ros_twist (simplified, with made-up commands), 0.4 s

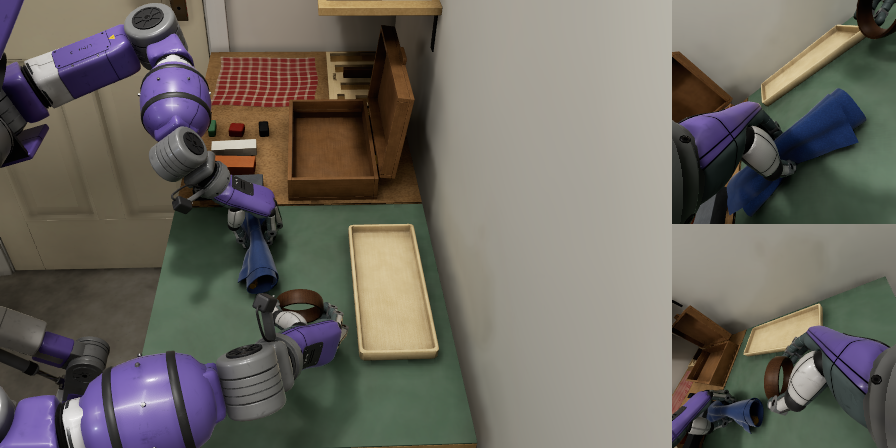R 629 -181 938, -26 89 -38, 93 12 -36, 65, tips 14 10 124, 21 89 126, 4 91 126, -13 85 122. L 553 41 866, 4 4 -100, -99 -9 -4, 15, tips 15 -27 125, 21 -58 126, 4 -57 126, -13 -52 122. Base. Camera 649 -789 1634, 4 75 -66, 100 -4 2

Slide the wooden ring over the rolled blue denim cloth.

right_twist: {linear: {x: 0.000, y: 0.000, z: 0.000}, angular: {x: 0.00, y: 0.00, z: 0.00}}
right_gripper: {position: 0.050}
right_thumb: {thumb_x: 0.000, thumb_y: 0.000, thumb_z: 0.000}
right_index: {index_x: 0.000, index_y: 0.000, index_z: 0.000}
right_middle: {middle_x: 0.000, middle_y: 0.000, middle_z: 0.000}
right_ring: {ring_x: 0.000, ring_y: 0.000, ring_z: 0.000}
left_twist: {linear: {x: 0.001, y: -0.002, z: 0.001}, angular: {x: 0.00, y: 0.09, z: -0.01}}
left_gripper: {position: 0.000}
left_thumb: {thumb_x: 0.003, thumb_y: -0.041, thumb_z: -0.013}
left_index: {index_x: 0.000, index_y: 0.019, index_z: -0.008}
left_middle: {middle_x: 0.002, middle_y: 0.011, middle_z: -0.004}
left_ring: {ring_x: 0.002, ring_y: 0.003, ring_z: 0.001}
cmd_vel: {linear: {x: 0.000, y: 0.000}, angular: {z: 0.000}}
